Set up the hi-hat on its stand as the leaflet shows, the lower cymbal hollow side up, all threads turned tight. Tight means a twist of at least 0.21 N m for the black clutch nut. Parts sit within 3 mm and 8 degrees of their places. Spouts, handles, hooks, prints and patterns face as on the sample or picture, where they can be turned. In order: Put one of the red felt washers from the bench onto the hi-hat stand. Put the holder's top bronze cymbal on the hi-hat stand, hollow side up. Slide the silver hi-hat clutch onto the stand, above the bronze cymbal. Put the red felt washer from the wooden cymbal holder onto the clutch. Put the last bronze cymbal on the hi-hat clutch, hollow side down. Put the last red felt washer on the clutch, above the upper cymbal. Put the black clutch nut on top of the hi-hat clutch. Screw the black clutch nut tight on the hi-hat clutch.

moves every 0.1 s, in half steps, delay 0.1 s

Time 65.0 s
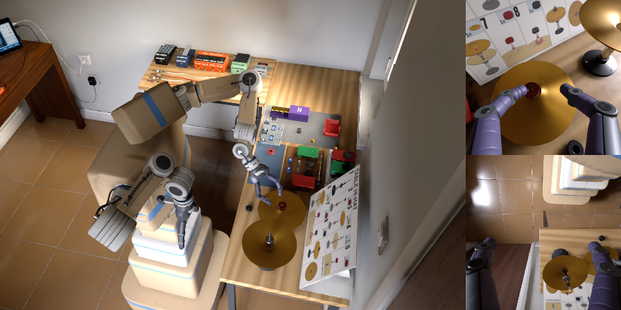C550 R459784413500600500525500597126t500426646i500574647e420719374 L536841480556564448432499427046t500532646i500469647e511763562

L502510514
hold
hold
hold
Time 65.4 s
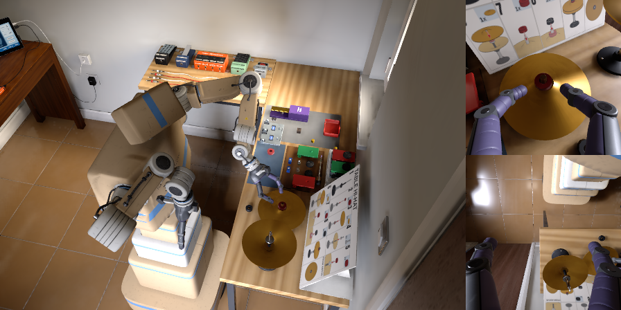C550 R459784413500600500525500597126t500426646i500574647e420719374 L537844482559564451436500423046t500532646i500469647e511764561

hold
hold
L497496499
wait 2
L510512493
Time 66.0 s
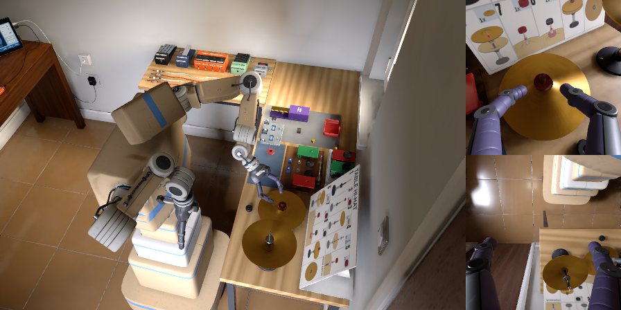C550 R459784413500600500525500597126t500426646i500574647e420719374 L537843482559564451436500424046t500532646i500469647e511764561

L520528486
L523534482
L519530484
L515524486497500499500
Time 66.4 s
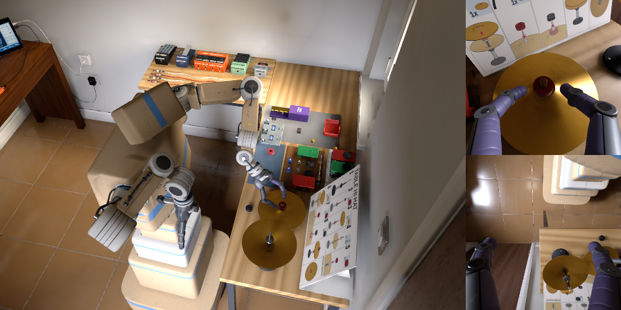C550 R459784413500600500525500597126t500426646i500574647e420719374 L542851478559565451436500423046t500532646i500469647e512769558

L511518490
L505508496
hold
hold
